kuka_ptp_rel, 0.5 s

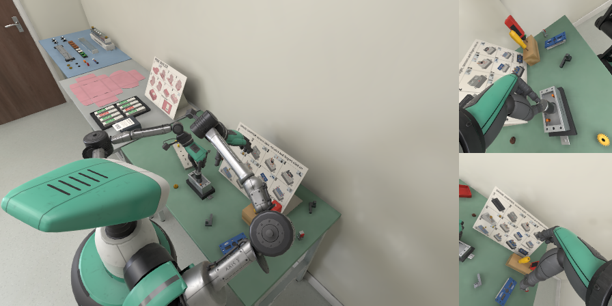R joints 123 19 -79 98 -97 99 -102, 429 39 415, 0 0 -100, 100 0 0, 96, tips 15 -12 123, 21 106 124, 4 106 125, -13 107 122, -28 104 102. L joints 55 78 -53 107 112 -67 -54, 428 280 140, 0 0 -100, -27 96 0, 0, tips 15 -37 124, 16 -53 126, 6 -45 63, -10 -43 56, -22 -42 51. Torso joints 300. Base. Camera 28 -443 1036, 45 55 -70, 77 -64 -1

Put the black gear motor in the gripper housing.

R: PTP_REL {A1 -0.01, A2 0.05, A3 0.01, A4 0.04, A5 0.00, A6 0.00, A7 0.00}
L: PTP_REL {A1 -3.57, A2 0.89, A3 -0.44, A4 -1.22, A5 4.09, A6 4.44, A7 -5.48}
L: GRIP(0.5)
